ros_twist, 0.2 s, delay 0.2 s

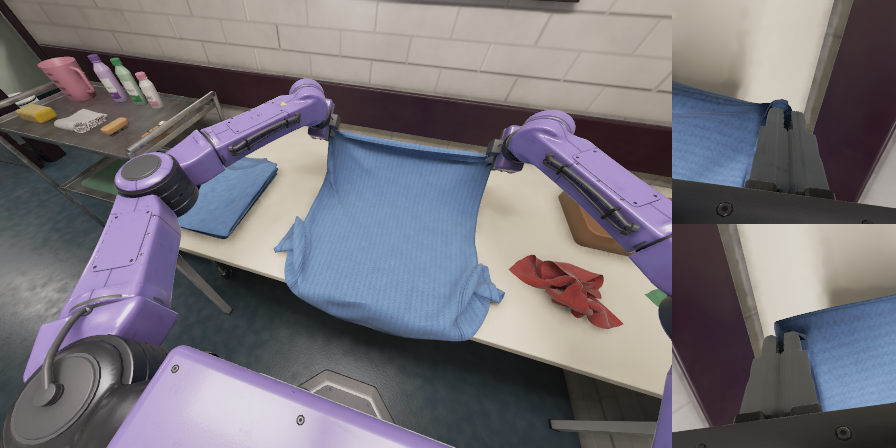R 762 -224 163, 71 0 -70, -70 -1 -71, 4. L 762 239 163, 71 0 -70, 70 0 71, 4. Base. Head 17 52. Camera 116 22 556, 60 18 -78, 29 -96 0

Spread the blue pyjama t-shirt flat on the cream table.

right_twist: {linear: {x: 0.000, y: 0.000, z: 0.000}, angular: {x: 0.00, y: 0.00, z: 0.00}}
right_gripper: {position: 0.000}
left_twist: {linear: {x: -0.002, y: -0.002, z: 0.000}, angular: {x: 0.00, y: 0.00, z: 0.00}}
left_gripper: {position: 0.000}
cmd_vel: {linear: {x: 0.264, y: 0.000}, angular: {z: 0.00}}
head: {pan: 0.00, tilt: 0.00}
